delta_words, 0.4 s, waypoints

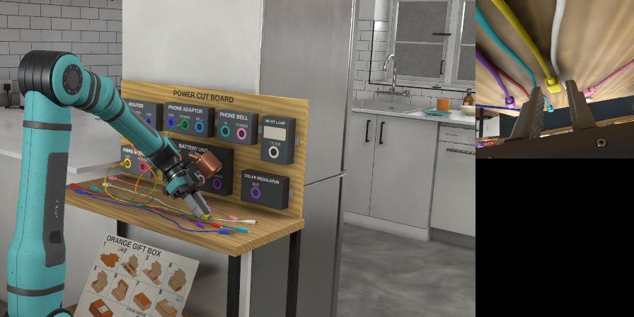R -84 524 1748, 60 71 -37, 53 -1 85, 27. Camera 545, 1 20 98, 100 -4 0

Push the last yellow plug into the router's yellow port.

R right 0 tipaway 0 close 27
